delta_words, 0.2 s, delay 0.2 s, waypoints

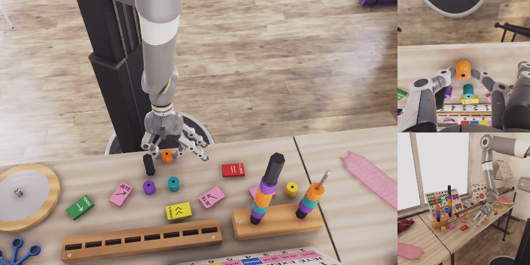R -101 856 554, 1 98 -21, 100 0 3, 31, tips 0 -29 176, 30 119 162, 0 25 177, -30 119 162. Base. Camera 896, 0 80 60, 100 0 0

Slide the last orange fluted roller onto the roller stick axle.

R right 30 up 50 away 20 close 15t500510497i500487508m500484495r500488508 B501500500
